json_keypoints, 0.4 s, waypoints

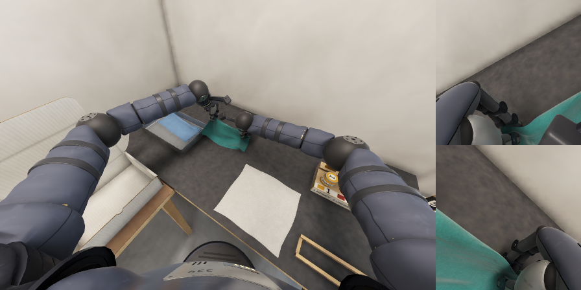R 665 -82 876, 1 0 -100, 93 -37 1, 3, tips 15 39 123, 23 57 125, 6 58 125, -10 42 58, -21 41 53. L 687 76 974, 0 0 -100, -97 24 0, 0, tips 14 -38 124, 25 -48 125, 6 -50 125, -10 -43 56, -22 -42 51. Base. Head 5 50. Camera 127 7 1436, 64 6 -77, 9 -100 0
{"right": {"points": [663.1, -81.5, 996.3, 653.8, -77.3, 876.2, 675.4, -85.8, 876.4], "thumb": [15.3, 39.1, 123.0], "index": [23.0, 56.8, 125.1], "middle": [6.4, 57.7, 124.5], "ring": [-10.0, 41.8, 57.9], "little": [-21.5, 40.9, 52.6]}, "left": {"points": [687.4, 76.0, 1094.4, 677.5, 78.6, 974.4, 696.9, 73.8, 974.4], "thumb": [14.4, -38.1, 124.5], "index": [25.1, -48.5, 125.1], "middle": [6.2, -50.0, 125.1], "ring": [-10.2, -43.0, 56.2], "little": [-21.9, -41.8, 51.1]}, "base": [0.0, 0.0, 0.000], "head": [0.086, 0.871]}

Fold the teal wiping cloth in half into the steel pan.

{"right": {"points": [662.1, -81.1, 998.2, 652.6, -77.4, 878.0, 674.6, -86.0, 878.3], "thumb": [15.5, 39.8, 123.0], "index": [22.9, 56.4, 124.7], "middle": [6.4, 57.4, 124.6], "ring": [-9.9, 40.4, 62.5], "little": [-21.3, 39.7, 56.1]}, "left": {"points": [687.0, 76.0, 1094.9, 677.6, 78.5, 974.9, 697.0, 73.9, 974.9], "thumb": [17.5, -58.0, 116.9], "index": [21.3, -39.7, 121.3], "middle": [5.3, -41.3, 120.1], "ring": [-10.4, -43.3, 56.0], "little": [-21.4, -41.6, 51.3]}, "base": [0.1, 0.0, 0.000], "head": [0.088, 0.872]}
